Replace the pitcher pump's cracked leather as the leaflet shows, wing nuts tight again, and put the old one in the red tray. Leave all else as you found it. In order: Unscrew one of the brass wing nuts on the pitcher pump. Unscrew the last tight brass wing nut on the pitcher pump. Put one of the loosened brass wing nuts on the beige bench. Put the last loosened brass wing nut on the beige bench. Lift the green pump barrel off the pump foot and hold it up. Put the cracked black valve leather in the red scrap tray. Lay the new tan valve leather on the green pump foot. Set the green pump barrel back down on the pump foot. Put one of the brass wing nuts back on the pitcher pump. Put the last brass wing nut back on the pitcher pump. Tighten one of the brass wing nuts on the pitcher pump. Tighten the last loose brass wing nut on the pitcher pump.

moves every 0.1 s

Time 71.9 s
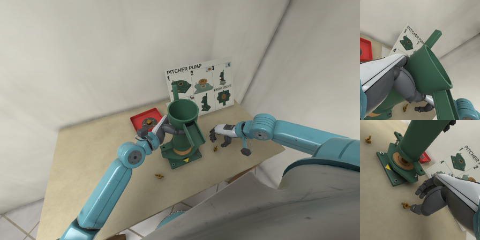C550 R545634329500600500424500565030t515525625i524569625m506569625e622569274 L508593326599500515515479403057t500486621i522414624m506414626e434607231 E472550

L500493499500500502500
hold
hold
L500493499501500502500
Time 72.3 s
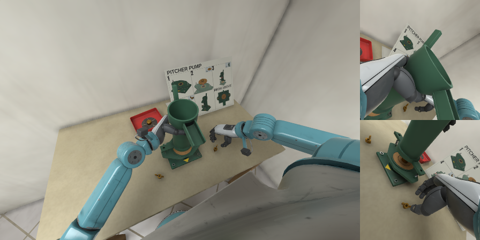C550 R545634329500600500424500565030t515525625i524569625m506569625e622569274 L508593326599501515515479403057t500486621i522414624m506414626e435607231 E472550

L500494499
L500496499
L500498498
L500498498
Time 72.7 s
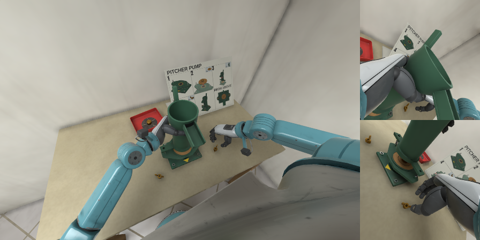C550 R545634329500600500424500565030t515525625i524569625m506569625e622569274 L508595326599501515515479403057t500486621i522414624m506414626e434607231 E472550

L501498498
L501498499
L500498499501501502500
L500499499
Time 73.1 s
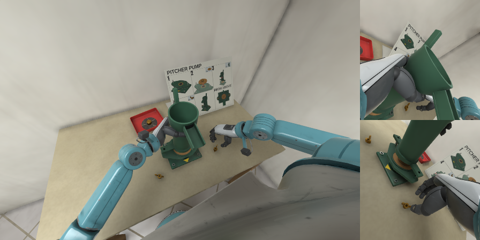C550 R545634329500600500424500565030t515525625i524569625m506569625e622569274 L508596326599501514514480403057t500486621i522414624m506414626e434607231 E472550

L500499499
L500499499
L500498499
L499499500
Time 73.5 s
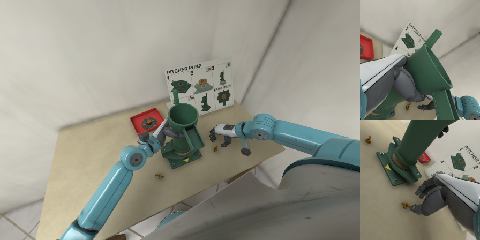C550 R545634329500600500424500565030t515525625i524569625m506569625e622569274 L508599326599501514514480403057t500486621i522414624m506414626e433607230 E472550

L500498500
L500497500500498502500
L501495499501497501500
L501495499501499502500
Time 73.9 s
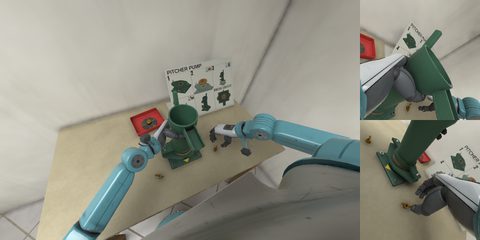C550 R545634329500600500424500565030t515525625i524569625m506569625e622569274 L508600326599500517516480403057t500486621i522414624m506414626e434607230 E472550

L501494499501502502500
L501494500500504502500
L500494499500504502500
L499495499501501502500
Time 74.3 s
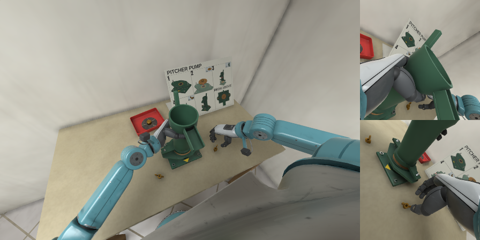C550 R545634329500600500424500565030t515525625i524569625m506569625e622569273 L508600326599501513513479403057t500486621i522414624m506414626e432606231 E472550

L499495498501498502500
L499495498500497501500
L498494499500498501500
L499494499501500502500
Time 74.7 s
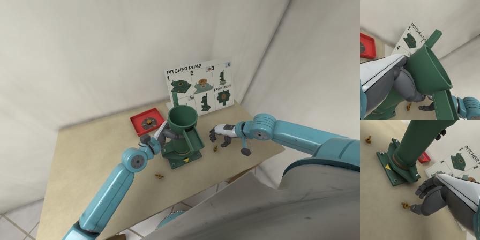C550 R545634329500600500424500565030t515525625i524569625m506569625e622569274 L508600326599500516516479403057t500486621i523414624m506414626e434607229 E472550

L499494499501503502500
L499495498500504502500
L499495499500503502500e488494508
Le494497504
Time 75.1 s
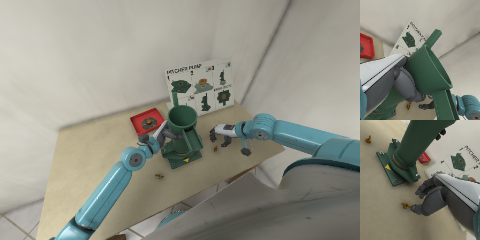C550 R545634329500600500424500565030t515525625i524569625m506569625e622569274 L508600326599500513513480403057t500486621i523414624m506414626e431606231 E472550

L500495499501499503500
L501495499
L501496500500500502500
L501498500
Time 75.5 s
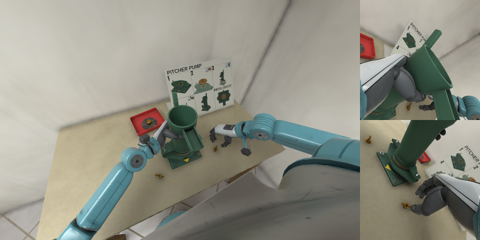C550 R545634329500600500424500565030t515525625i524569625m506569625e622569274 L508601326599500515515480403057t501486621i523414624m506414626e432606231 E472550

L501500500
L500499500
L499498499
L500500499
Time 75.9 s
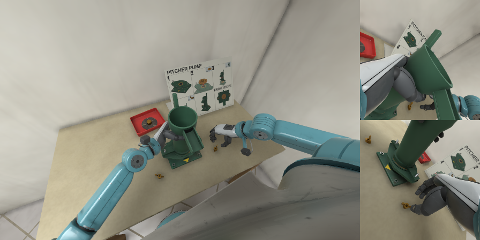C550 R545634329500600500424500565030t515525625i524569625m506569625e622569274 L508602326599500515515480403057t501486621i523414624m506415626e431606231 E472550

L501501499
hold
hold
L500502499500501500500t510471496i499517500m499516497
L500500498t503490499i500506500m500506499
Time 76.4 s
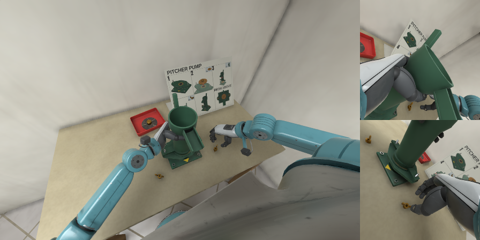C550 R545634329500600500424500565030t515525625i524569625m506569625e622569274 L508603326599499515514481403057t503486622i523414624m507415626e431606232 E472550

Lt499500500i500499500m500499500
Lt500501500m500499500
L500500499t500502500i500499500m500499500
L498500499t501502500m500498500
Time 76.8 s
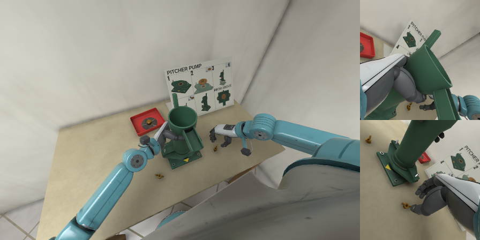C550 R545634329500600500424500565030t515525625i524569625m506569625e622569274 L508602326599499514514481403063t501489621i522409624m507412626e430606232 E472550

L489502497t503507501i501497501m500495500
L479503496t510515502i501493501m500489499
L471502495t512521502i502487501m499483499
L465501494t512519500i501489499m499482498
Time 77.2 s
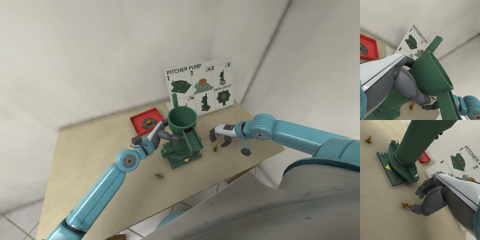C550 R545634329500600500424500565030t515525625i524569625m506569625e622569274 L501601325599499514514481403087t509503624i523401625m507400625e424604230 E472550

L463502492500501505500t506511499i500495500m499488499
L465504490501502510500t503503499i500498500m500498500
L476508489502504514500m500504501
L489512489503505517500t500499500
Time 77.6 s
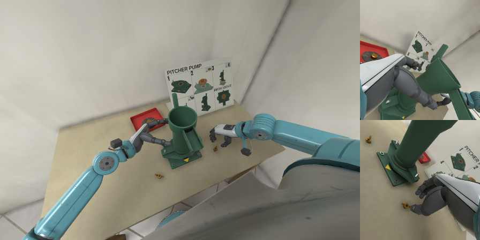C550 R545634329500600500424500565030t515525625i524569625m506569625e622569274 L487603321599512511513484402096t515513623i524394624m506391625e413601226 E472550

L496513489503506519500
L497513489503506519500
L497513489503505518500
L496513489503505518500t500491502i500503501m500503500
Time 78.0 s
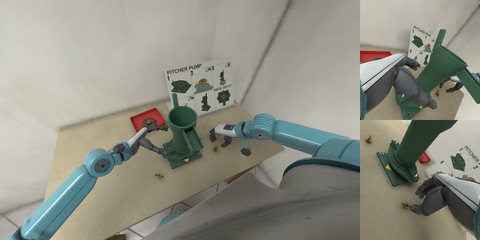C550 R545634329500600500424500565030t515525625i524569625m506569625e622569274 L486609316594535505509490401096t515512623i524394624m506393625e408598226 E472550

L497513489502506518500t500486502i500508501m500509500
L497513489502506519500t500483501i500512501m500512500
L497513489503505519500t500488500i500512500m500512500
L498513489503505518500t500490500i500511500m500512500
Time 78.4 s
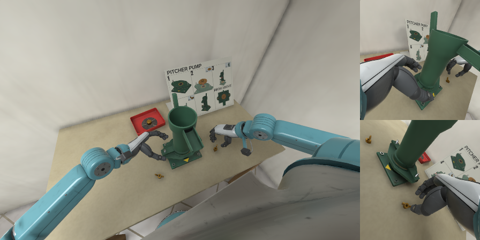C550 R545634329500600500424500565030t515525625i524569625m506569625e622569274 L484617311579562500503496400075t515495624i524406625m506404625e406596227 E472550

L498513489503506518500t500488500i500512500m500512500
L498513488503506519500t500485500i500512500m500512500
L498513488503505519500t500487500i500512500m500512500
L499514488503505518500t500490500i500512500m500512500
